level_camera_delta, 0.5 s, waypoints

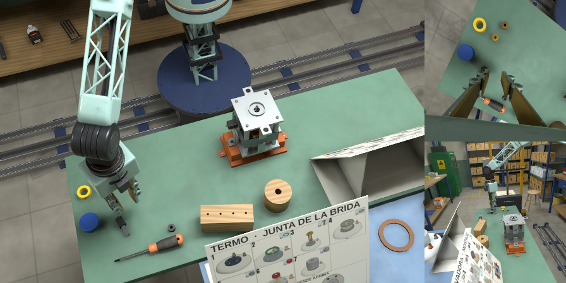R -281 1194 558, 1 100 3, 76 -2 65, 38. Base. Camera 1286, -2 85 53, 100 3 0

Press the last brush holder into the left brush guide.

R467522477497514501500 B500500500
